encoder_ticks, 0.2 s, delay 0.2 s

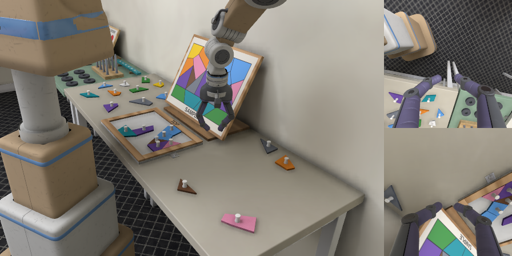R joints 83 68 -123 115 -47 -20 15, 281 -396 80, 11 5 -99, -40 92 0, 23, tips 0 -20 146, 0 20 146. L joints 105 70 -124 123 -70 -7 35, 270 410 171, 0 0 -100, 26 97 0, 25, tips 0 21 146, 0 -21 146. Torso joints 640. Base. Camera -551 -731 528, 80 39 -45, 45 -89 2
2988,2827,651,3354,1518,1818,2219,23,0,-20,146,0,20,146,3237,2847,637,3453,1248,1969,2452,25,0,21,146,0,-21,146,640,0,0,2048

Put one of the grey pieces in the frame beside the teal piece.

2982,2872,670,3142,1574,1968,2064,22,0,-20,146,0,20,146,3235,2846,636,3452,1250,1967,2451,25,0,21,146,0,-21,147,641,0,0,2048
